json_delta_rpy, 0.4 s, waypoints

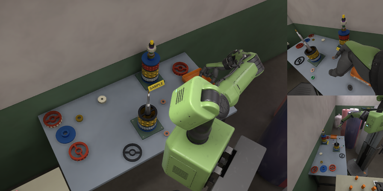R 225 -591 289, 3 64 -77, 98 -18 -10, 30, tips 15 16 124, 15 78 125, 6 44 74, -10 40 66. Base. Camera -45 470 1590, 31 -49 -81, -83 -55 2

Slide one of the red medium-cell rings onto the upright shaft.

{"arm": {"position": {"x": 0.0, "y": 0.1, "z": 0.1}, "rotation": {"roll": -0.1, "pitch": 0.0, "yaw": -0.1}, "grip": 0.32, "thumb": {"thumb_x": 0.2, "thumb_y": -0.1, "thumb_z": 0.0}, "index": {"index_x": 0.4, "index_y": 0.2, "index_z": 0.0}, "middle": {"middle_x": 0.0, "middle_y": 0.0, "middle_z": 0.1}, "ring": {"ring_x": 0.0, "ring_y": -0.2, "ring_z": -0.3}}, "base": {"forward": 0.0, "left": 0.0, "turn_left": 3.2}}
